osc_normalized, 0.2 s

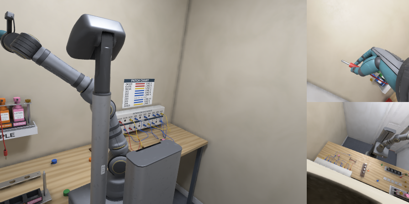R 358 389 784, 59 79 15, 81 -58 -10, 2, tips 14 30 105, 13 51 106, 6 38 53. Base. Camera -520 393 777, 70 -67 -26, -67 -74 11

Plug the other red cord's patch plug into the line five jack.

[0.000, 0.000, 0.000, 0.000, 0.000, 0.000, 1.00, 0.000, 0.000, 0.000, 0.000, 0.000, 0.000, 0.000, 0.000, 0.000, -0.005, -0.298, 0.000]
